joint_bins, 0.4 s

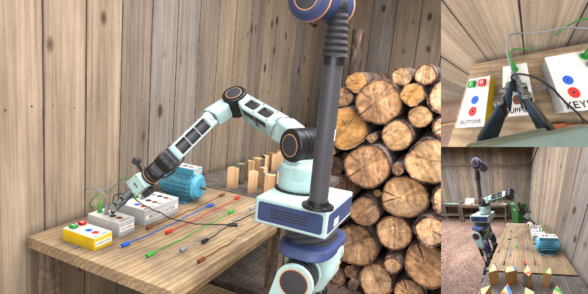R joints 28 72 57 110 40 -50 -75, 660 152 99, 71 9 -70, 12 -99 -1, 13. Torso joints 427. Base. Camera -438 1335 646, 49 -85 -19, -86 -51 6

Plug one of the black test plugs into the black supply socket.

126 140 123 122 117 127 131 12 128 128 128 128
